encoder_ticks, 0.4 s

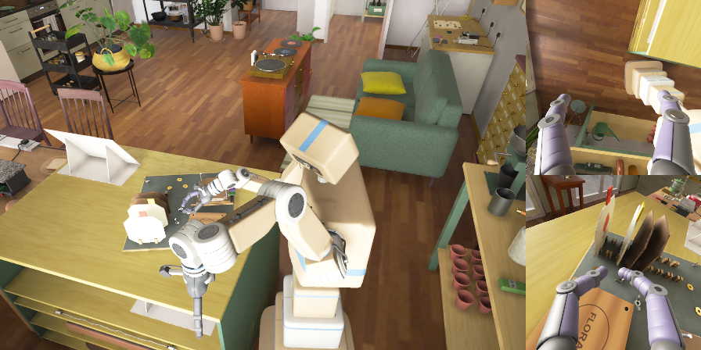R joints 21 8 -5 106 -33 -63 110, 568 -209 151, 82 19 -54, 34 -92 19, 15, tips 0 -16 147, 0 15 146. L joints 157 1 126 77 84 72 -58, 339 425 442, 0 0 -100, 0 -100 0, 126, tips 0 75 146, 0 -74 147. Torso joints 576. Base. Camera 163 905 1241, 4 -78 -63, -100 -4 -1
2286,2141,1992,3255,1668,1328,3295,15,0,-16,147,0,15,146,3840,2056,3476,2929,3006,2864,1384,126,0,75,146,0,-74,147,576,0,0,2048

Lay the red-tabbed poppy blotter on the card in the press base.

2474,2082,1737,3009,2020,1262,3354,15,0,-17,146,0,15,146,3842,2058,3479,2929,3006,2867,1386,126,0,75,146,0,-74,147,575,0,0,2048
